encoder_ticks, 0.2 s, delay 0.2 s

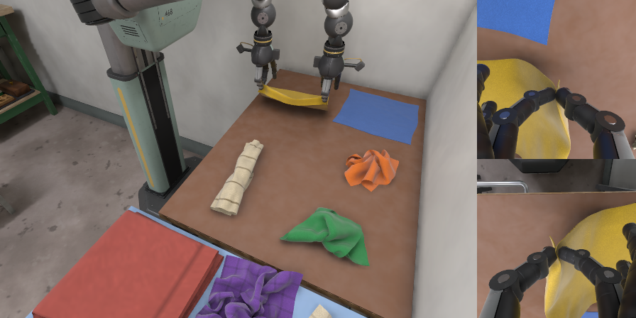R joints 104 -8 -106 104 -70 8 107, 375 104 907, 3 -1 -100, -6 100 -1, 0, tips 0 -8 146, 23 78 145, 0 9 146, -23 78 145. L joints 106 17 -121 83 -65 15 -110, 603 119 909, 4 1 -100, 7 -100 -1, 0, tips 0 8 145, 23 -78 145, 0 -8 146, -23 -77 145. Torso joints 724. Base. Camera 725 -750 1429, -34 63 -70, 89 45 -2
3228,1961,840,3227,1247,2134,3269,0,0,-8,146,23,78,145,0,9,146,-23,78,145,3253,2246,675,2996,1305,2222,796,0,0,8,145,23,-78,145,0,-8,146,-23,-77,145,724,0,0,2048

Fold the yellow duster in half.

3314,2028,838,3323,1273,2173,3249,0,0,10,137,23,78,145,0,-16,134,-23,78,145,3287,2229,709,3011,1271,2221,873,0,0,-8,137,23,-78,145,0,16,133,-23,-78,145,724,0,0,2048
